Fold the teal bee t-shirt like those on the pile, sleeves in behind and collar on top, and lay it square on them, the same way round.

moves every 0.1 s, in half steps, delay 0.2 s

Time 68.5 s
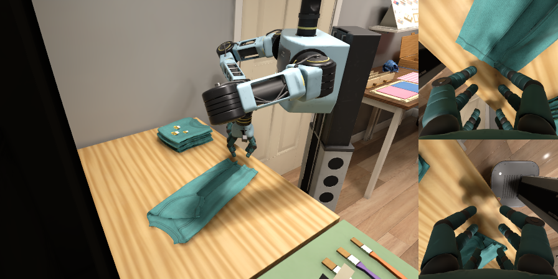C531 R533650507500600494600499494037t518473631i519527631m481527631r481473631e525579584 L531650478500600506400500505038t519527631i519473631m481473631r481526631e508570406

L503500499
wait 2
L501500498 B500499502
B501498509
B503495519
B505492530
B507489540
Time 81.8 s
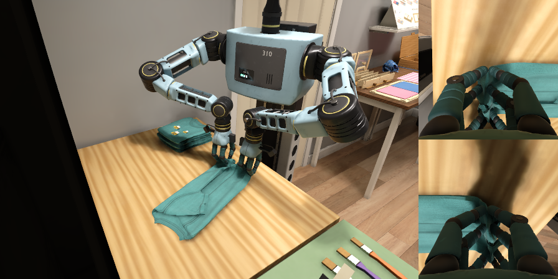C531 R514656474506600498562498578001t518489631i519506632m481508632r481491632e445583511 L536656456496600505438502421000t518508631i519492632m481483630r481502630e579573395

R481458474 L479458474
R478458471503500499500 L477458473503500499500
R476460470503500499500 L476460470503500499500
R474462469 L475462467503500499500
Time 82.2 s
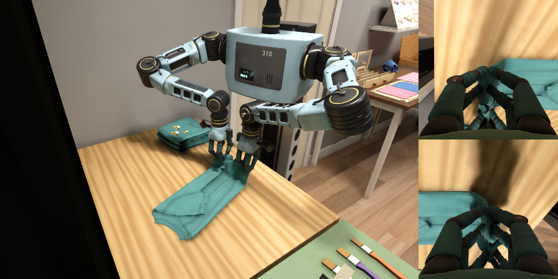C531 R511649470507600499562497579001t518490631i519506632m481508632r481491632e444579511 L533649453498600506438504421000t518508631i519492632m481483630r481502630e580569394

R473464467503500497500 L473466467503500497500
R471466466e494474499 L471466466
R470470463 L471470466503500499500
R470472463501500498500 L470472463503500499500
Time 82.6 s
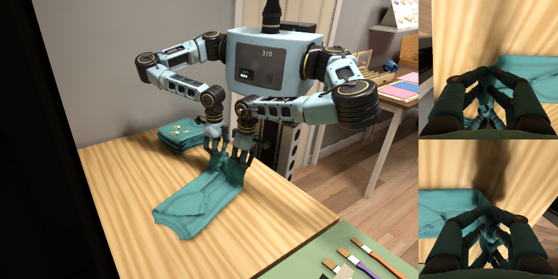C531 R506642464508600501562495579001t518490631i519506632m481509632r481491632e443575511 L528642447499600508438506422000t518508631i519492632m481483630r481502630e583565393

R470476463503500499500 L471474461
R469478461503500499500 L469476461501500498500
R467480460 L467480460501500498500
R465484459501500498500 L465484459501500498500
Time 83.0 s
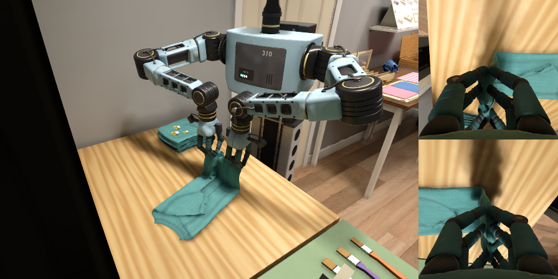C531 R500636457509600502561492578001t518490631i519506632m481509632r481491632e442571510 L522637439500599510438508422000t518508631i519492632m481483630r481502630e584562393

R465486459501500498500 L466488457503500499500e488494502
R465490459503500499500 L465490459503500499500e487494501
R465494459503500499500 L465494459503500499500e484498502
R467498460 L468496458501500498500e481500505
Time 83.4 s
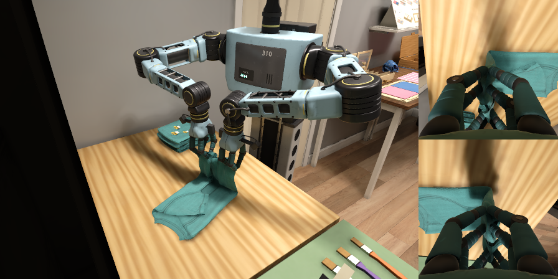C531 R494634450511599504561491578001t518490631i519506632m481509632r481491632e443570509 L517634433501599511438510422000t518508631i519492632m481483630r481502630e582561393

R467500460501500498500 L468500458501500498500
R467502460501500498500 L467504460501500498500
R467506460501500498500 L467508460503500499500
R467510460501500498500 L469510461
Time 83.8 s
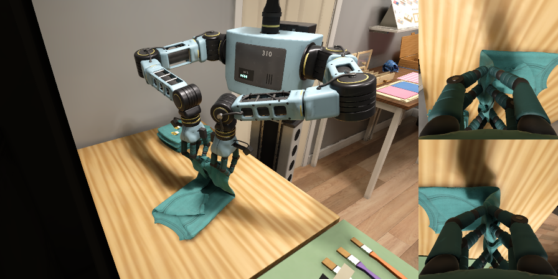C531 R488633443512599505561489578001t518490631i519506632m481509632r481491632e444570506 L510633425503599513438512422000t518508631i519492632m481483630r481502630e579561394

R469514461503500499500 L469512461503500499500
R468518463 L470516463
R470520463 L470520463501500498500r500468475
R469522465501500498500 L472522464
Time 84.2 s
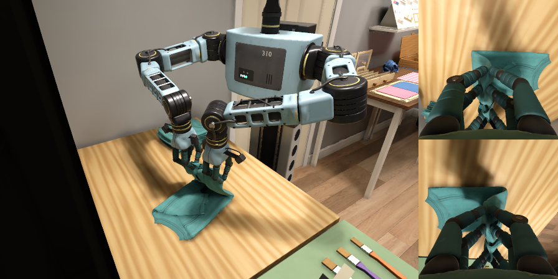C531 R482635435513599507561486578001t518490631i519506632m481509632r481491632e446571502 L504635417504599515438514422000t518508631i519492632m481483630r481502630e576563395

R473526467 L473526467501500498500
R472528469501500498500 L473528467
R474530469 L474530469503500499500e469518517
R476532470503500499500 L476532470e466518518
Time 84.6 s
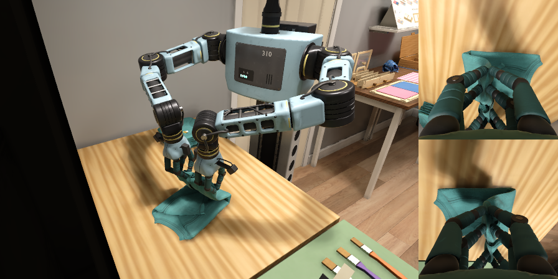C531 R477639428514599509561484578001t518490631i519506632m481509632r481491632e450573497 L499639411505599516439516423000t518508631i519492632m481483630r481502630e570566397

R479534474 L479534474e464520519
R480536476503500499500 L481536474501500498500
R483536480 L482536477
R484536482 L484536480503500499500
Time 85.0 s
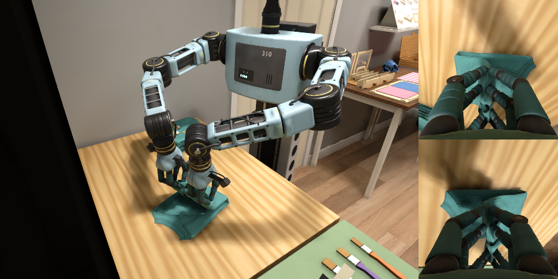C531 R472645423516598510560482578001t518490631i519506632m481509632r481491632e455575492 L494645405506598518439518423000t518508631i519492632m481483630r481502630e565569400

R486532483500500500500 L487532484
R488530486 L490530487
R493526491501500498500 L493526491500500500500
R494522493 L494522493
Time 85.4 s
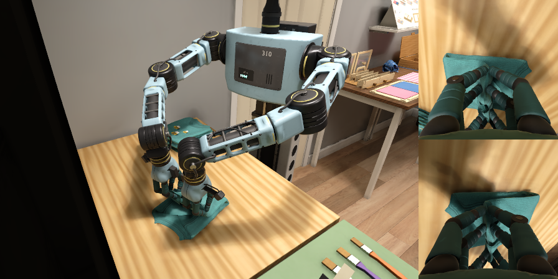C531 R469652419516598511560481578001t518490631i519506632m481509632r481491632e460578487 L491652401508598519439520423000t518508631i519492632m481483630r481502630e559574404

R495518496 L495518496
R496516498 L497514497500500500500
R498510499 L499510497
R500506500 L500506500
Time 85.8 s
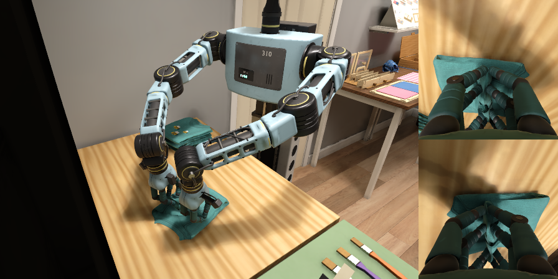C531 R467656417518598512560480577001t518490631i519506632m481509632r481491632e465581484 L490656399508598520439520424000t518508631i519492632m481483630r481502630e556577408

R500502500502500501500
R501500503
hold
hold
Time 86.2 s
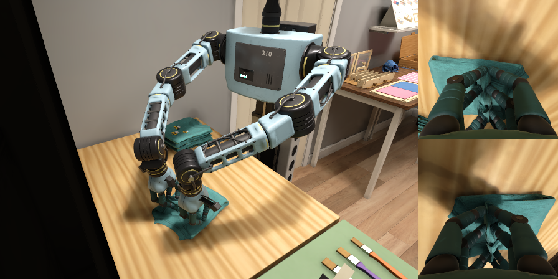C531 R467658416517598512560479577001t518490631i519506632m481509632r481491632e468581482 L489658399508598520439521424000t518508631i519492632m481483630r481502630e554578409

hold
hold
R502498505
hold
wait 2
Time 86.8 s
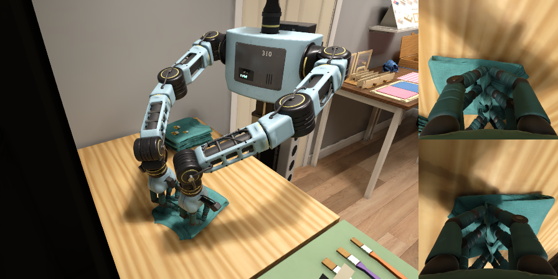C531 R467658416517598513560479577001t518490631i519506632m481509632r481491632e468581482 L489658399508598520439520424000t518508631i519492632m481483630r481502630e554578409

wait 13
Rt500518490i500471480m500470481r500530481 Lt500482490i500530480m500526487r500476483
Rt500497498i500498495m500497495r500503495 Lt500505498i500503495m500505497r500503497
Rt500475501i500527500m500525500r500475500 Lt500527500i500475499m500482501r500531501
Rt500470501i500535500m500532500r500468500 Lt500528501i500467499m500476501r500537501
Rt500472500i500535500m500534499r500464499 Lt500530501i500465501m500473502r500538500
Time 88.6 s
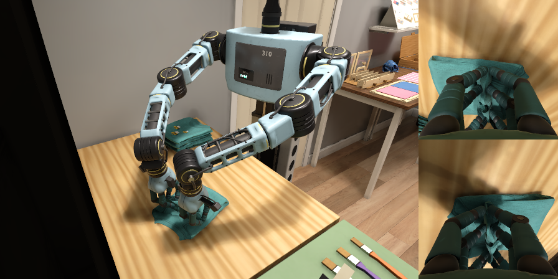C531 R467658416517598513560479577002t518488630i519507631m481510631r481490631e468581482 L489658399508598520439520424002t518510630i519492630m481484629r481505630e554578409

Rt500487499i500519499m500519499r500481499 Lt500514500i500481500m500485501r500520500
Rt500496499i500507499m500507499r500493499 Li500493500m500494500r500508500
Rr500501500
Rt500501500 Lm500501500r500499500
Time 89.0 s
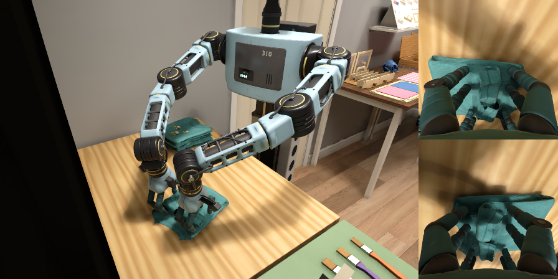C531 R467658416517598513560479577065t518459631i519540631m481541631r481458631e468581482 L489658399508598520439520424065t518541631i519460631m481459631r481541631e554578409

Rm500499500
R503496503497500501500 L503496503497500501500
R503496503497500503500
R502496505494500504500 L503496503495500502500
R502496505494500504500 L503496503494500504500
R500494504493500506500 L503494503493500506500
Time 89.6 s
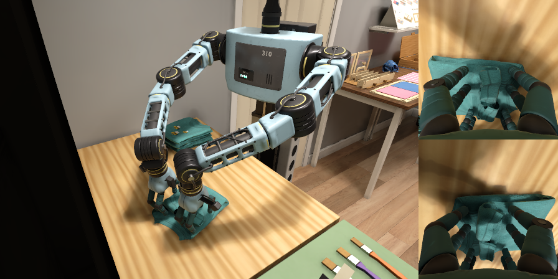C531 R467658416517598512560480577065t518459631i519541631m481541631r481459631e467581483 L489658399507598519439520423065t518541631i519459631m481460631r481541631e555578408

R501494503493500506500 L503494503493500506500
R503494503493500506500 L504494502493500506500
R503494503493500506500 L504494502491500505500
R503494503493500506500 L501494503491500505500
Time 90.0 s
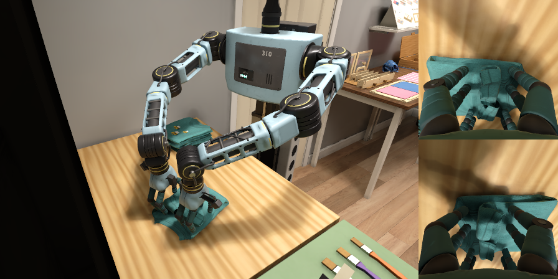C531 R467657416513599508561486578065t518459631i519541631m481541631r481459631e463581486 L489657399505599515438515423065t518541631i519459631m481460631r481541631e557577406

R503494503493500506500 L501494503492500503500
R503494503493500506500 L501494503494500504500
R503494503493500506500 L503494503493500506500
R501494503493500506500 L503496503493500506500
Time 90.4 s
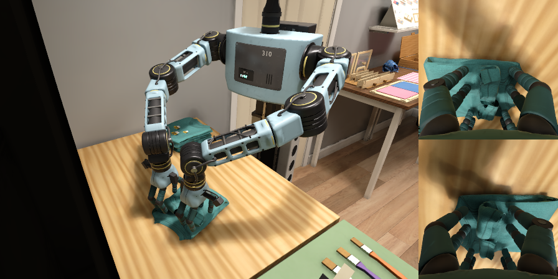C531 R467657416510599504561491579065t518459631i519541631m481541631r481459631e460580488 L489657399502599510438509422065t518541631i519459631m481460631r481541631e560575404

R501494503493500506500 L503496503493498506500
R501496503 L501496503494500504500e503490497
R501496503496500505500 L502496501495500502500
L502496501495500502500
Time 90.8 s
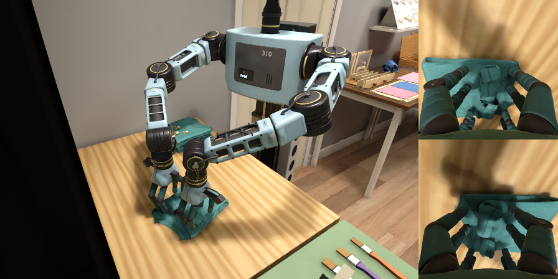C531 R467656416506600500561497579065t518459631i519541631m481541631r481459631e457579490 L489656399499600506438504422065t518541631i519459631m481460631r481541631e562574403

R501498503497500503500
hold
hold
hold
